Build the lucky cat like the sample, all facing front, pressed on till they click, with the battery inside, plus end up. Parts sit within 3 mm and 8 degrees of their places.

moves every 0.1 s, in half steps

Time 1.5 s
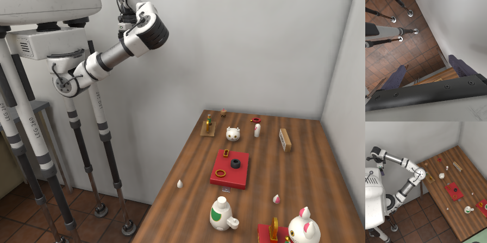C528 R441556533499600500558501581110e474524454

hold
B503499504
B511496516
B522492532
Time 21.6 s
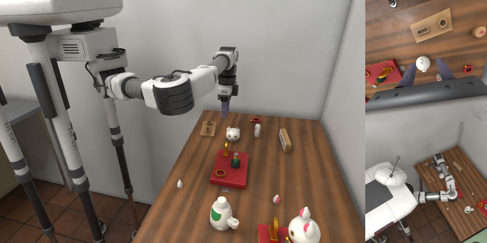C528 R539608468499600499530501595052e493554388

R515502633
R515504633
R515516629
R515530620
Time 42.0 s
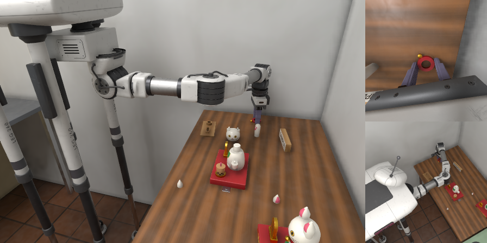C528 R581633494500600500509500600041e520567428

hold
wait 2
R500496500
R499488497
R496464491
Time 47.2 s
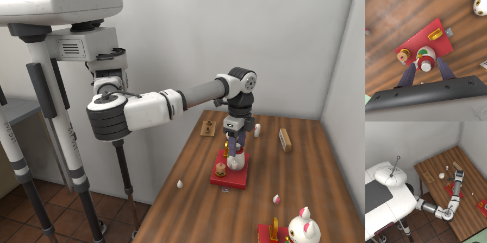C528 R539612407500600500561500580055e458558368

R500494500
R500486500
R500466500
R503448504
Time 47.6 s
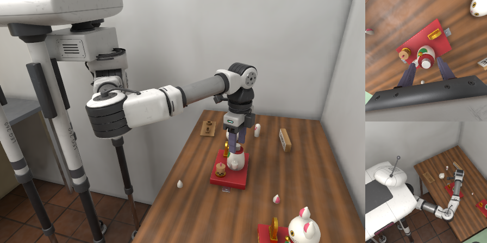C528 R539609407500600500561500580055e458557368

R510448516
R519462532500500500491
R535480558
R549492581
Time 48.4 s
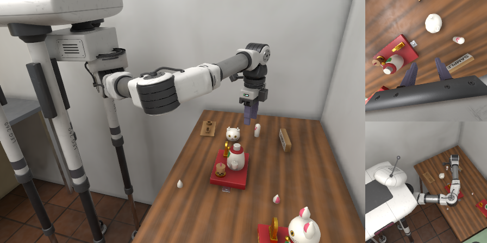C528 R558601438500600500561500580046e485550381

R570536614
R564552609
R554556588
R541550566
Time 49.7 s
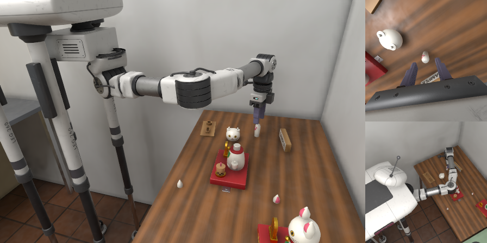C528 R573616462500600500561500580046e506557401

R501544498
R500542500
R499530502
R500516500500500500462
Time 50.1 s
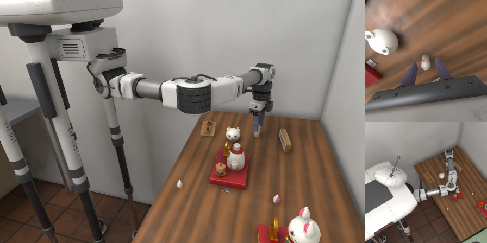C528 R573624462500600500561500579046e506561401

hold
hold
hold
hold
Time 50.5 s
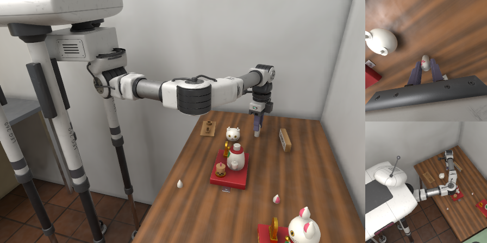C528 R573625462500600500561500579021e506562401

hold
R500500500
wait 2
R500496500
R498488499
R495466493
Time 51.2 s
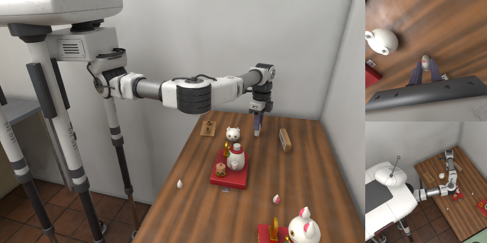C528 R573624462500600500561500580020e506561401

R489440481500504500500
R477414457500508500500
R464398434502514501500e453456451
R451396412502518501500e433456437
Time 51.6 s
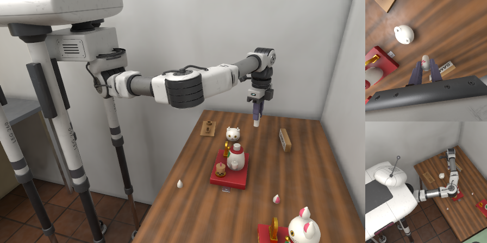C528 R567606452500600501566499575020e500553395

R442404398499520502500e422460433
R439426390499522502500e415466434
R438452388499522502500
R438478388499522502500
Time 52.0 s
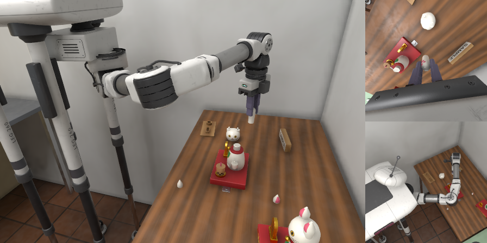C528 R556593433500600500575499566020e483547381

R438492388499522502500
R438500388500522500500
R441502391500522500500
R446506403500520500500
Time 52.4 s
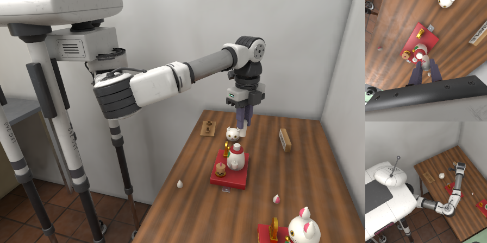C528 R542592408501600500586499552020e464547371

R454512418499516502500
R468528443499512502500
R482542464
R493548483500502500500
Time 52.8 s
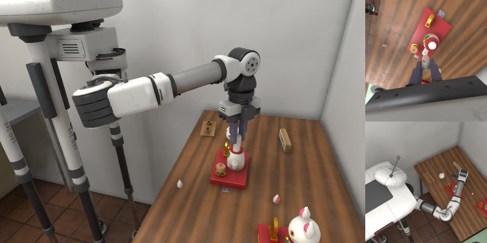C528 R537597397500600500589500545020e453550367

R496544494
R500530500
R500516500
hold
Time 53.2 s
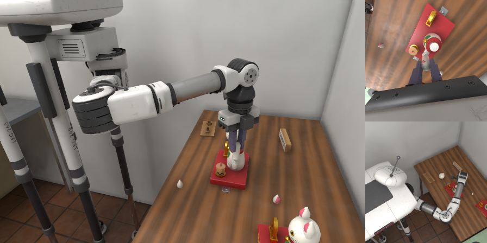C528 R536604397500600500589500545020e452554367

hold
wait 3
R499500502501502498500
R499502502
R497508501502502496500
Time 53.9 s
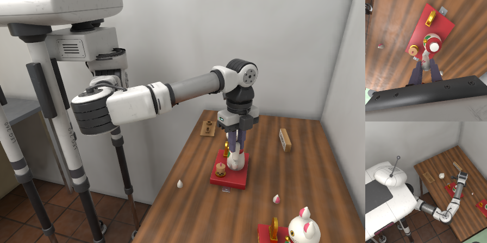C528 R536604397501600501590499545020e451554367

R497516501502502496500
R498520499
R500522500
R500522500
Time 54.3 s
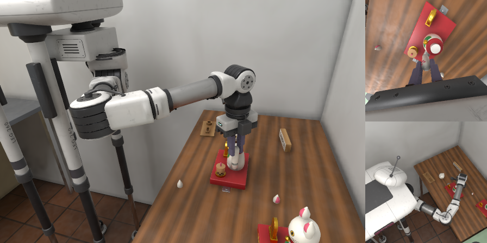C528 R536608397502600501590497544020e450556366

R500520500
R500518500
R500522500
R500524500
R500524500
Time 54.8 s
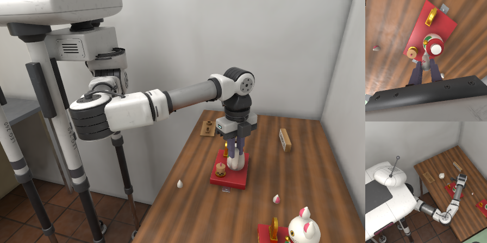C528 R536609397503600501590497544020e450557366

hold
hold
R500514500499500502510
R500506500500500500514
R500504500
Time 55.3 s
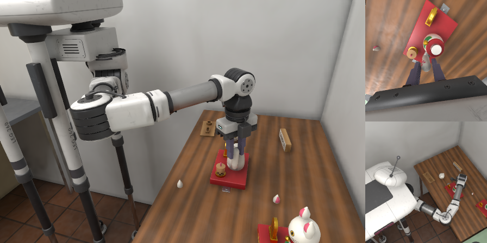C528 R536610397503600501590497544033e450557366

R500498500500500500500
hold
hold
R502496501
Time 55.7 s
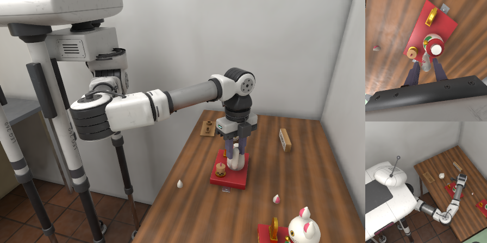C528 R536609397502600501590498544034e450557366

R500488500
R500466500
R501448503
R503450513
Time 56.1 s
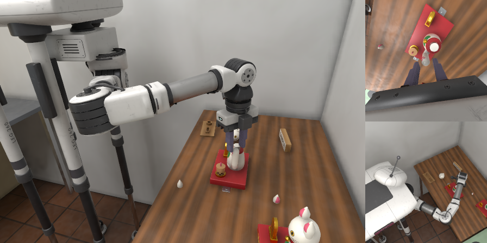C528 R536602397502600501590497544034e450554366

R504464527500500500540
R509484552502498501540
R514494579501498503540
R518500606499498502540
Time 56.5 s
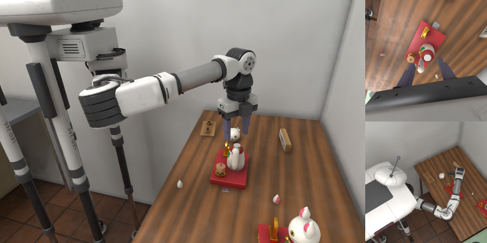C528 R538598409501600501590498544064e456551368

R521504625499496502500
R522516633
R523530635499496502500
R521548630
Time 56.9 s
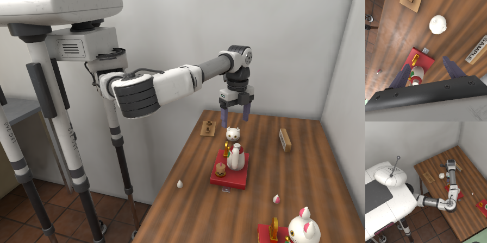C528 R543602436500600500588500547082e473549375

R521560623500496500500
R516560600
R513548576502498501500
R509530545
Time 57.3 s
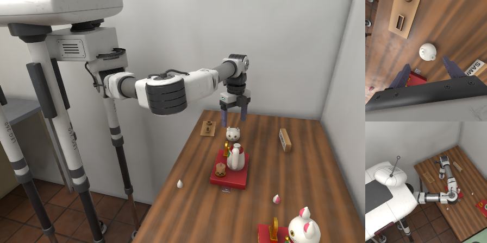C528 R546613455499600500588501548082e489553384

R504514522
hold
hold
R500500500
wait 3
R499502497
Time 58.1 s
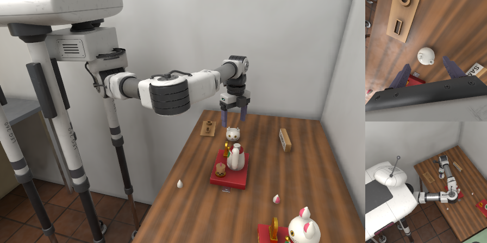C528 R546614457499600500588500548082e491554386

R500508496
R501520494498500499500
R501532494
R500548496e498528495
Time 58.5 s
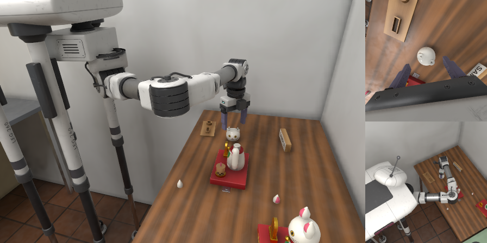C528 R546618456500600499588500548082e491555385

R499558497e503536499
R500554500
R500542500
R500524500
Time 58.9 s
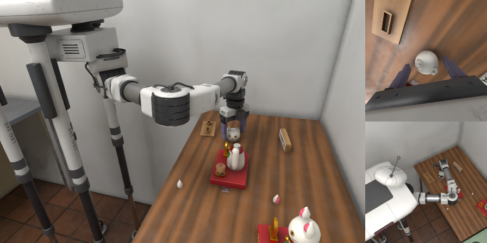C528 R546629455500600499588500548082e491561385

R500512500500500500460
R500504500500500500460
R500502500500500500460
hold
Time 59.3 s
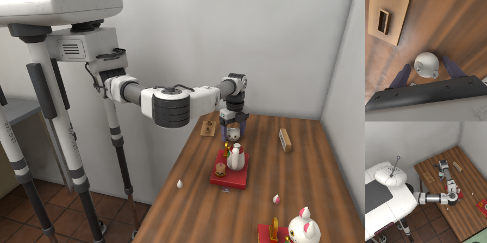C528 R546630456500600500588500548082e491562385

hold
R500498500500500500471
hold
hold
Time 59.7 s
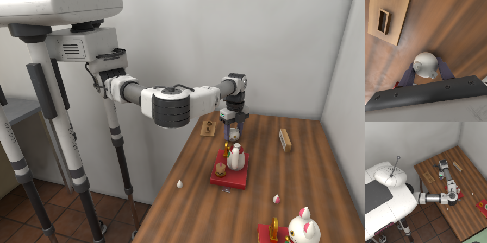C528 R546630455500600500588500548053e491562385

R500500500
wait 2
R500496500
R499488497500502500500
R498468490500510500500
R496446478500520500500
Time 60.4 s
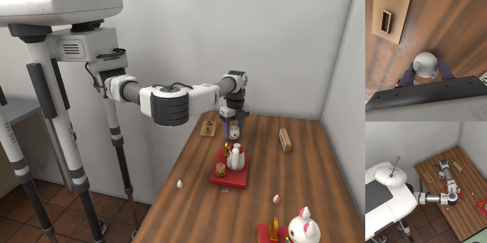C528 R546628455500600499589500546053e491561385

R493420456500540500500
R490404436500558500500
R488400418503576499500
R485406407501588498500
